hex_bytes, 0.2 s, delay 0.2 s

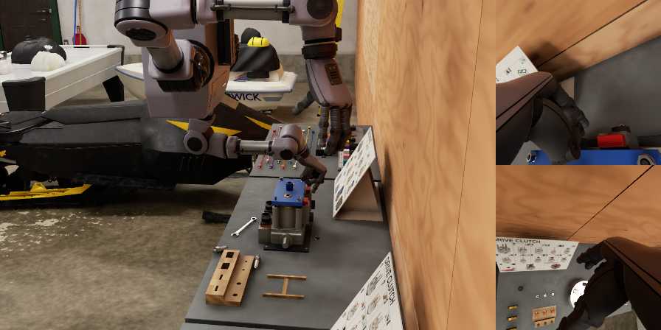R 127 301 1056, -35 89 29, 61 46 -65, 96, tips 15 -12 123, 26 105 124, 5 106 125, -16 106 122, -40 102 103. L 214 762 1876, -12 99 7, -96 -10 -27, 0, tips 21 -44 81, 20 -47 125, 5 -43 74, -11 -40 66, -27 -38 60. Base. Camera 1753, -1 33 94, 100 2 0

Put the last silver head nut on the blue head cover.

8008008008008008000008008008008008008008008008008008008008008008008DE7579A36BB7D1574FFF800800800800800800800800800800800800800800800800800800
